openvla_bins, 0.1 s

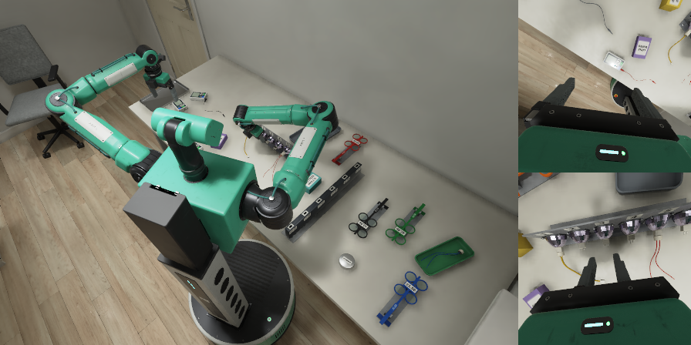R 3 -168 1514, 36 38 85, 67 53 -52, 33. L -434 -352 1428, 13 62 78, 90 25 -35, 110. Camera 1170, -13 -62 -78

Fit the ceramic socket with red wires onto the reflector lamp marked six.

141 138 118 128 128 128 79 128 128 128 128 128 128 255
